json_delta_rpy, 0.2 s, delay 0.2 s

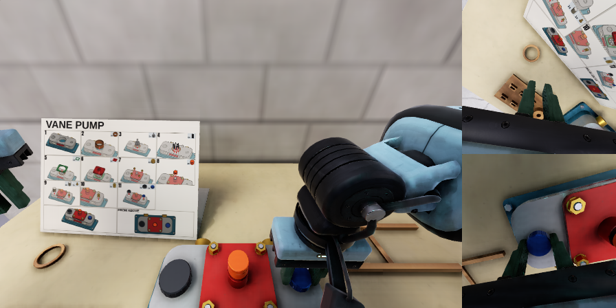R 371 -115 88, 0 0 -100, 2 100 0, 36. L 442 386 185, 1 0 -100, 50 -87 0, 14. Base. Camera 236 0 407, 86 0 -51, 0 -100 0

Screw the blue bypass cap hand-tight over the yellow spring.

{"right": {"position": {"x": 1.0, "y": -0.3, "z": -0.3}, "rotation": {"roll": 0.0, "pitch": -0.2, "yaw": -23.3}, "grip": 0.24}}
